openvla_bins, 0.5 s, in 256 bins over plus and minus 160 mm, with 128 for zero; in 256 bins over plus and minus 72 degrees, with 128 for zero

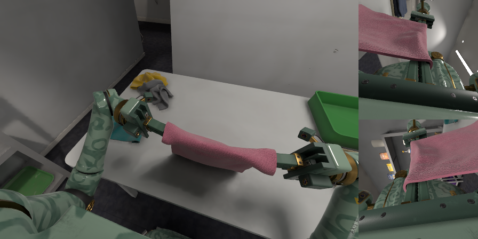R 171 84 299, -99 -8 9, 4 53 85, 3. L -17 36 340, 88 38 -27, -4 -51 -86, 4. Base. Head 18 50. Camera 514, 0 -64 -77

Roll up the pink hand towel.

127 124 123 160 136 125 0 127 125 122 159 135 120 14 128 128 128 128 128
